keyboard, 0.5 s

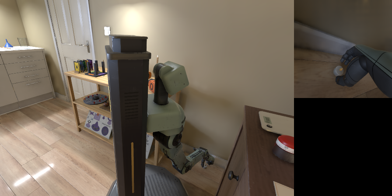R 604 1140 985, 0 100 0, 89 0 47, 56, tips 19 19 148, 31 94 150, 8 94 150, -13 48 80. Base. Camera 1185, 1 42 91, 100 -3 0

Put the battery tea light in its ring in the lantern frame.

> f22 x1
